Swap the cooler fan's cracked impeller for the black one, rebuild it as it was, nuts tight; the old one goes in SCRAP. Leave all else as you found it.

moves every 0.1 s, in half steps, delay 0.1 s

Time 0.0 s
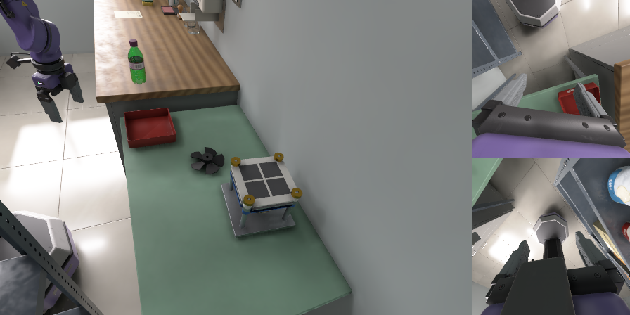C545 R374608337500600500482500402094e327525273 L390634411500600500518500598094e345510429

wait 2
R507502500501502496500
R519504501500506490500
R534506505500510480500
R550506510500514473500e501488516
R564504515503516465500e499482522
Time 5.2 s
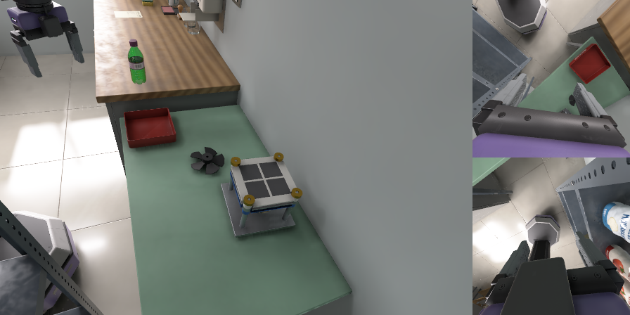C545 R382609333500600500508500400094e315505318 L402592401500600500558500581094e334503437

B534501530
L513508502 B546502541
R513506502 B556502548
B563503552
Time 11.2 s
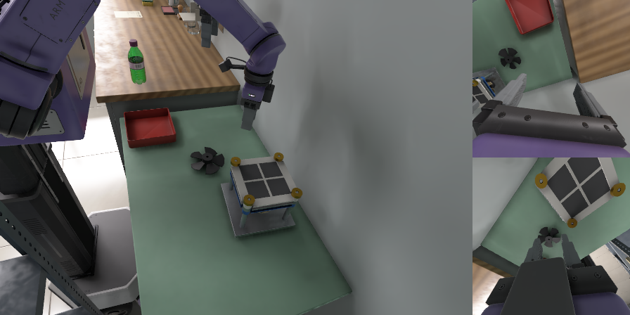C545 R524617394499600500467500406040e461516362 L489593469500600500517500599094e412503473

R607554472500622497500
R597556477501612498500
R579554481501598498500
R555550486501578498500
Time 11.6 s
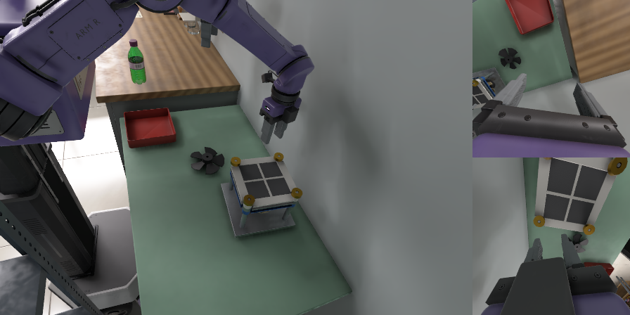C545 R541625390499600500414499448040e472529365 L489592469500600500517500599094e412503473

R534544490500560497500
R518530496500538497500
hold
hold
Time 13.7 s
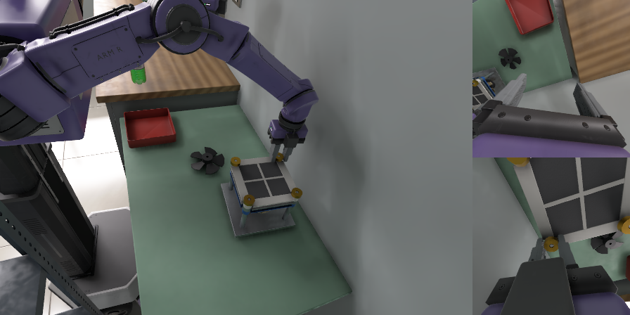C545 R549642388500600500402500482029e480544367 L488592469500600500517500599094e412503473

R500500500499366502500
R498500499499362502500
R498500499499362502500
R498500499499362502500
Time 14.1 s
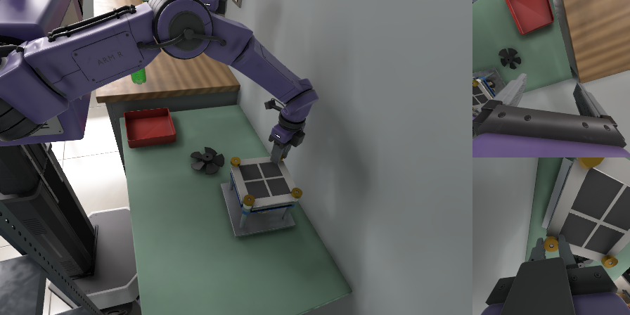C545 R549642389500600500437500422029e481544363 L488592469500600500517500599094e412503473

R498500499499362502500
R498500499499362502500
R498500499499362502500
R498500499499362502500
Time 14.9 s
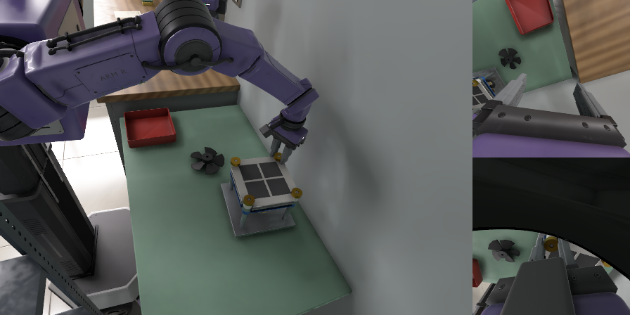C545 R549642389500600500577500437029e486545353 L488592469500600500517500599094e412503473

R500500497500362500500
R500500497500362500500
R500500497500362500500
R500500497500362500500
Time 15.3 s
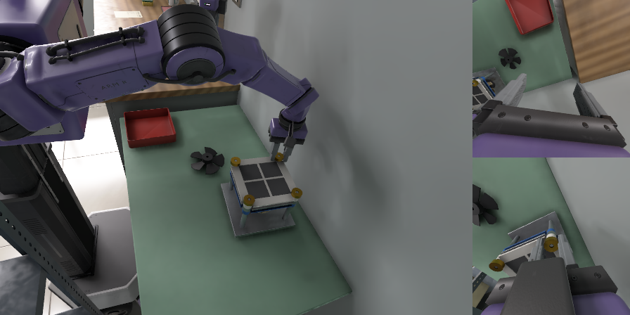C545 R549642389500600500599500510029e487546348 L488592469500600500517500599094e412503473

R500500497500368500500
R500500497500404500500
R501500498500448500511
hold
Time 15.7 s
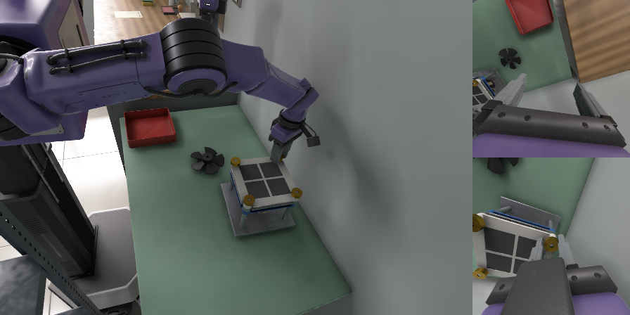C545 R549642389500600500567500574029e489549343 L488592469500600500517500599094e412503473

R500500500500496500500
hold
R499500502500508500500e501502496
R500500500500544500500
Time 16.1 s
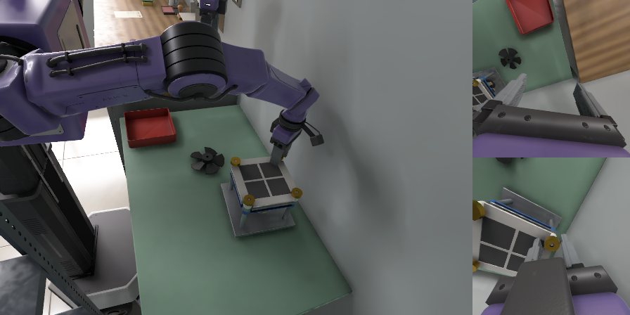C545 R549642388500600500561500579040e489549343 L489592469500600500517500599094e412503473

R500500500500586500500
R500500500500618500500
R500498500500634500500
R500498500500638500500
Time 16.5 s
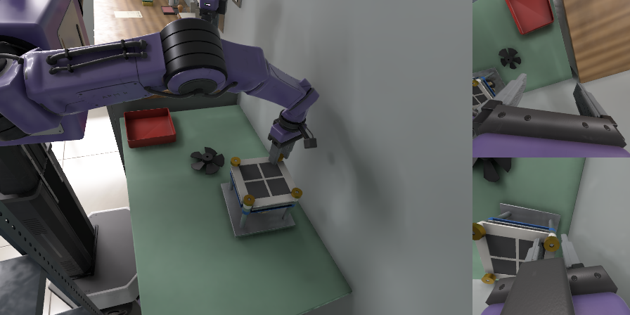C545 R549642388500600500585500552040e488548344 L489592469500600500517500599094e412503473

R500500500500638500500
R500498500500638500500
R500498500500638500500
R498500499500638500500
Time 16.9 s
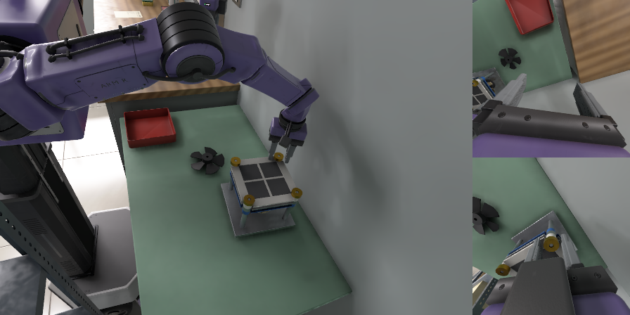C545 R549642388500600500597500477040e487546350 L488592469500600500517500599094e412503473

R500500500500638500500
R500500500500638500500
R500498500500638500500
R500500500500638500500
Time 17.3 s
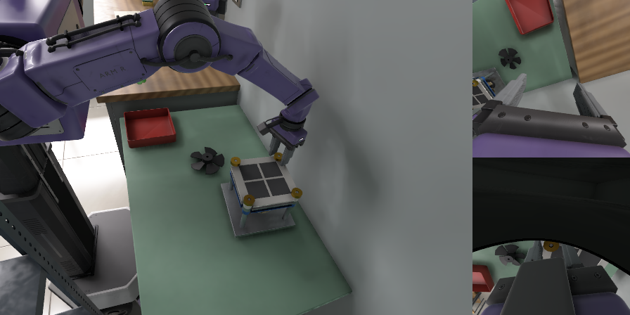C545 R549642388500600500561500420040e485544355 L488592469500600500517500599094e412503473

R500500500500640500500
R500500500500640500500
R500498500500638500500
R500498500500638500500
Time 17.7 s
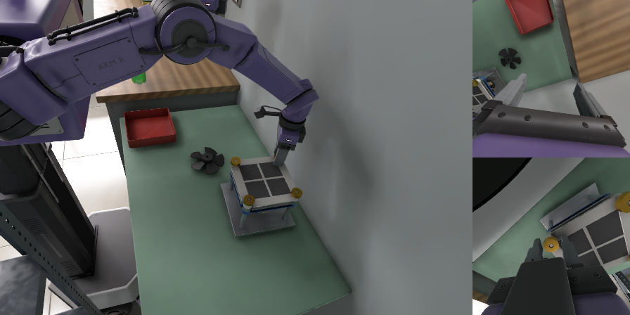C545 R549642388500600500486500401040e482544361 L488592469500600500517500599094e412503473

R500498500500638500500
R500500500500638500500
R500500500500632500500
R500500500500594500500
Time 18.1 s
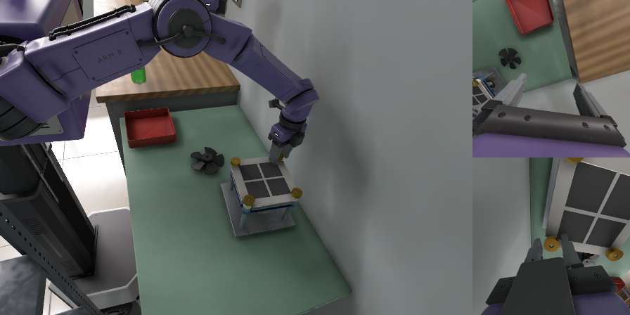C545 R549641388499600500420500440040e480544365 L488592469500600500517500599094e412503473

R500500500500552500500
hold
R498500499498506499460
hold
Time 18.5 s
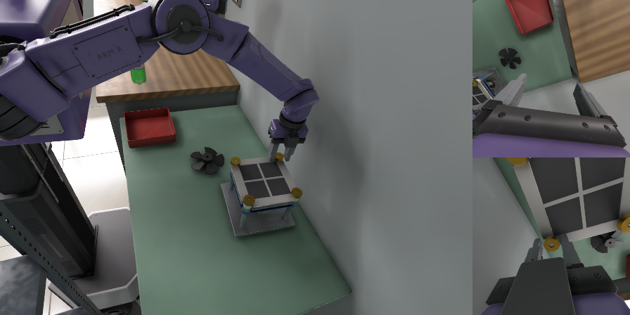C545 R549642389499600500401499486040e479544368 L488592469500600500517500599094e412503473

hold
hold
hold
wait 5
R498498499500456500500
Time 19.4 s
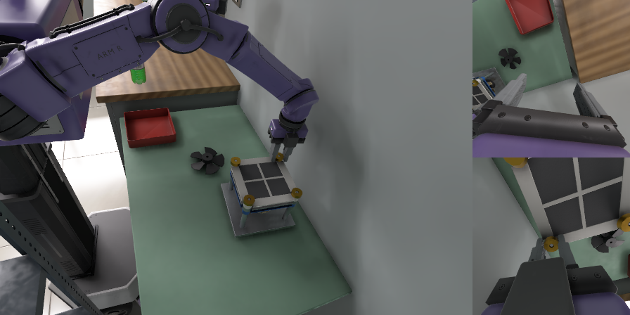C545 R549642389500600500401500488029e479544368 L489592469500600500517500599094e412503473

R498498499500412500500
R498498499500376500500
R498498499500364500500
R498498499500362500500
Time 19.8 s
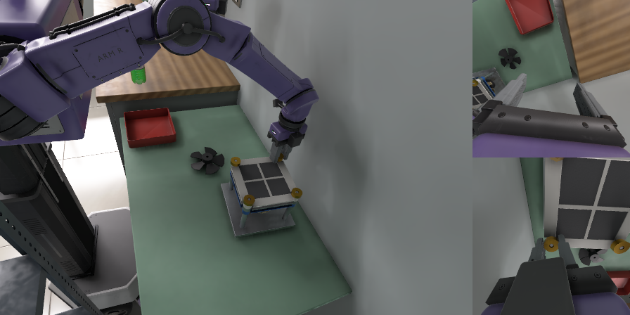C545 R549642389500600500417500445029e480544366 L489592469500600500517500599094e412503473

R498498499500360500500
R498498499499360502500
R498498499499360502500
R498498499499360502500
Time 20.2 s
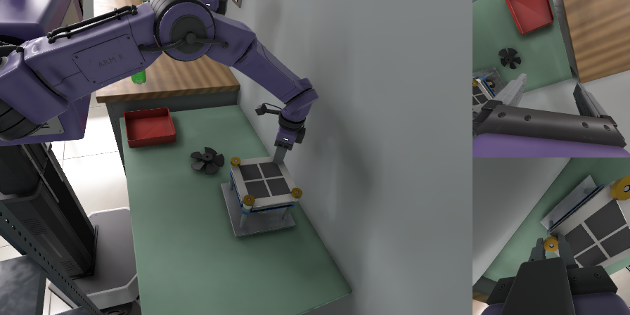C545 R549642389500600500481500402029e482543361 L489592469500600500517500599094e412503473

R498498499499362502500
R497498498499362502500
R497498498499362502500e515508459
R497498498499360502500
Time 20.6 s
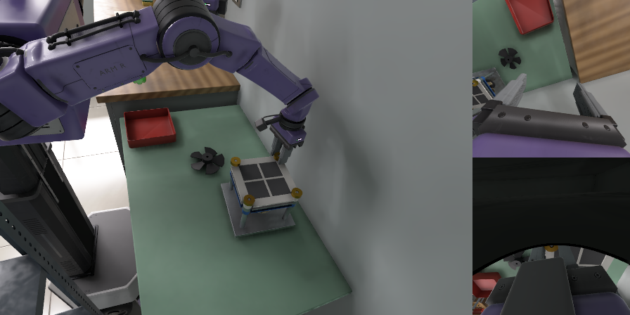C545 R549641389500600500555500417029e484543356 L489593469500600500517500599094e412503473

R497498498500360500500
R497498498500360500500
R498498499500362500500
R498498499500362500500
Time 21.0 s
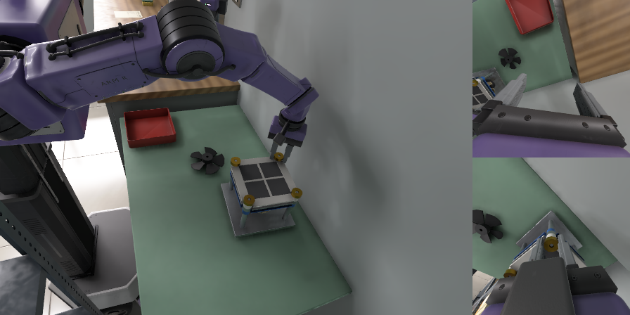C545 R549641389500600500598500481029e486545350 L489593469500600500517500599094e412503473

R498498499500362500500
R500498497500362500500
R500498497500368500500
R500498497500404500500
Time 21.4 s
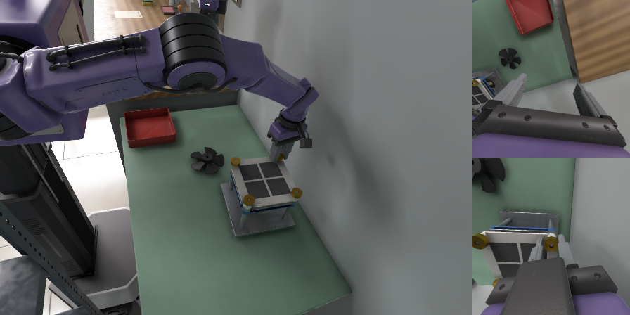C545 R549641389500600500588500547029e488547345 L489592469500600500517500599094e412503473

R500498497500446500511
hold
R497500500500502500500
R499502502500544500500
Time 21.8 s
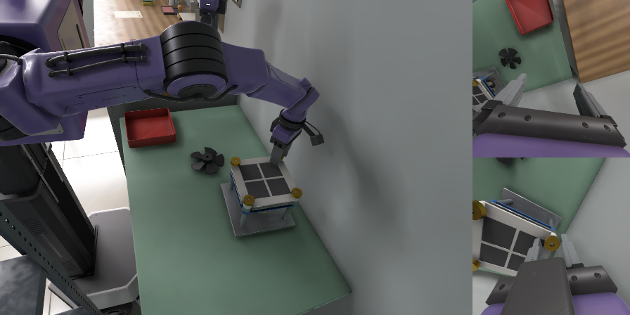C545 R549641388500600500561500579040e489549342 L488592469500600500517500599094e412503473

R499500502500586500500
R500500500500620500500
R500498500500634500500e493486527
R500500500500638500500
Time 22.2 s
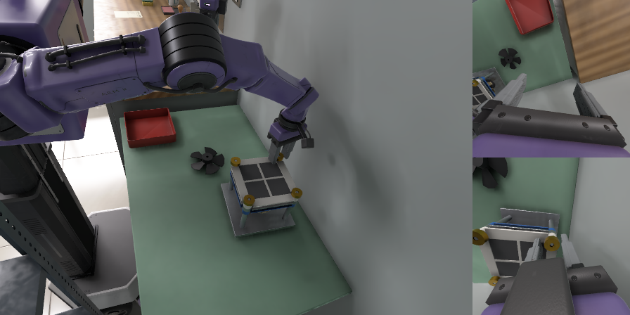C545 R549641388500600500590500544040e488547344 L489592469500600500517500599094e412503473

R500498500500638500500
R500500500500638500500
R500500500500638500500
R500500500500638500500
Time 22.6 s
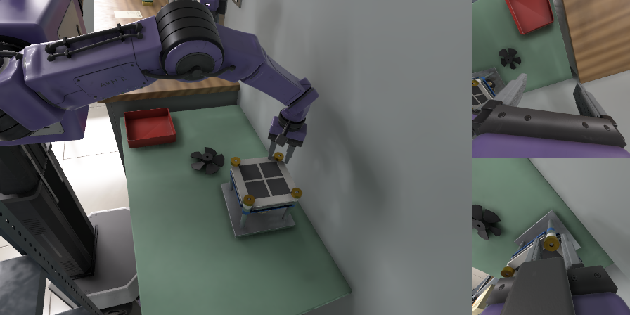C545 R548641388500600500595500468040e487545349 L488592469500600500517500599094e412503473

R500498500500640500500
R500498500500640500500
R500498500500638500500
R500500500500638500500
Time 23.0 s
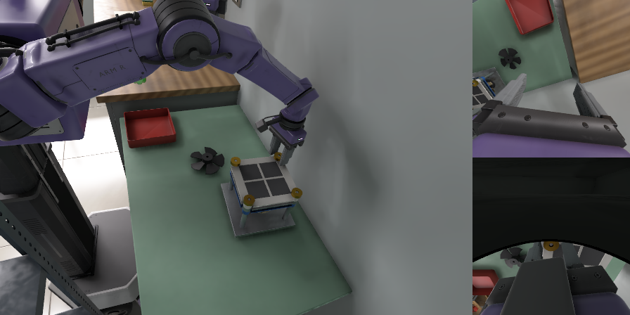C545 R548641388500600500543500410040e484544355 L488592469500600500517500599094e412503473

R500500500500638500500
R500500500501638498500
R500498500501638498500
R500498500501638498500
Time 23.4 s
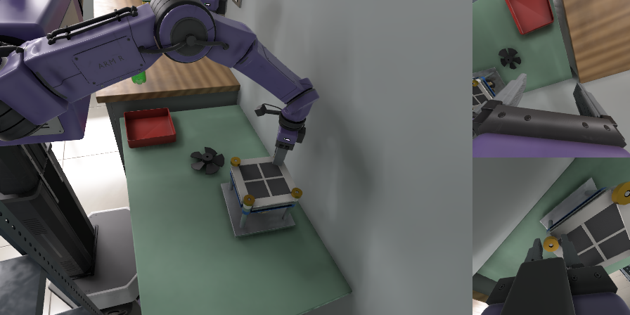C545 R548641388500600500467500405040e482543360 L489592469500600500517500599094e412503473

R500498500500638500500
R500500500500638500500
R500500500500632500500
R500500500500596500500
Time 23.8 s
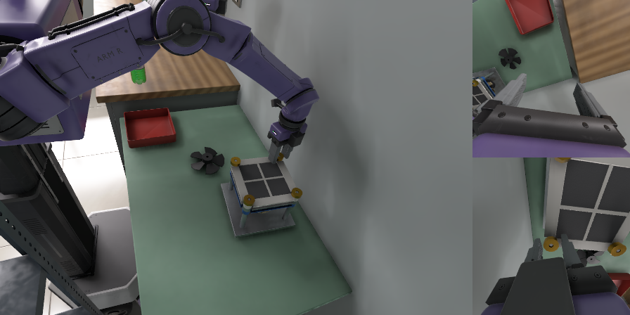C545 R549641388500600500410500456040e480543365 L488592469500600500517500599094e412503473

hold
hold
R500500500500504500460
hold
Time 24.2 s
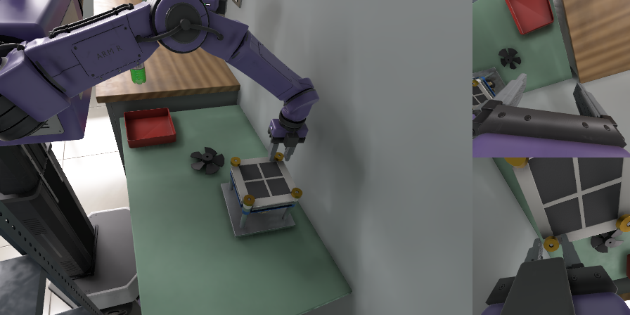C545 R549641388500600500401500487037e479544368 L488592469500600500517500599094e412503473

hold
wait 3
R498500499500456500500
R498500499500412500500
R498500499500378500500
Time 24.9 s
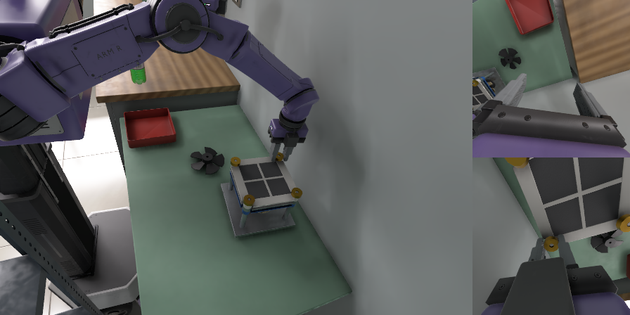C545 R549641388500600500401500483029e479544367 L488592469500600500517500599094e412503473

R498500499500366500500
R498500499500362500500
R498500499500360500500
R498500499499360502500
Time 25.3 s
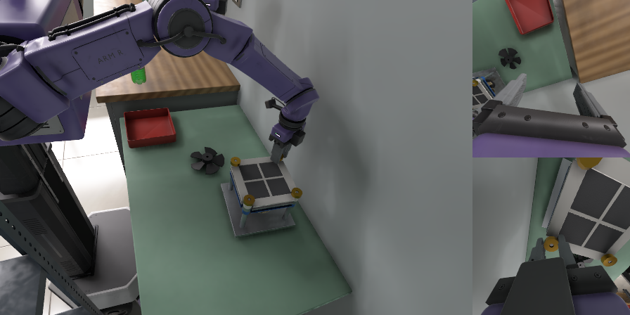C545 R549641389500600500429500429029e481543363 L489592469500600500517500599094e412503473

R498500499499360502500
R498500499499362502500
R497500498499362502500
R497500498499362502500
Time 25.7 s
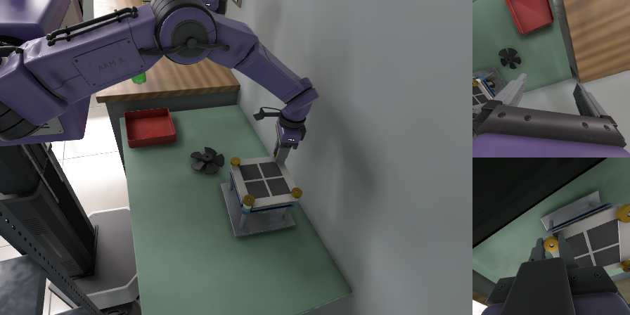C545 R549641389500600500510500401029e483543358 L489592469500600500517500599094e412503473

R497500498499360502500
R497500498499360502500
R498500496497360500500
R498500496498362499500
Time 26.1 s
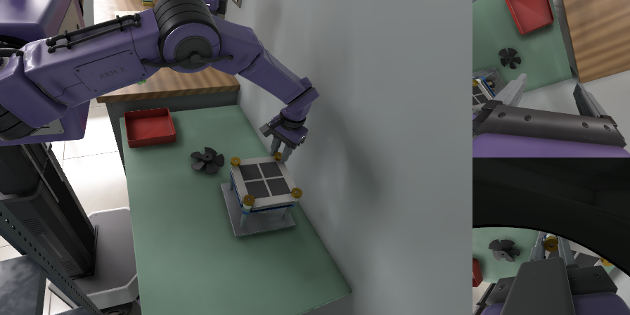C545 R549641389500600500577500437029e485544353 L489593469500600500517500599094e412503473

R498500496500362500500e514516461
R498500496500362500500
R498500496500360500500
R500500497500360500500
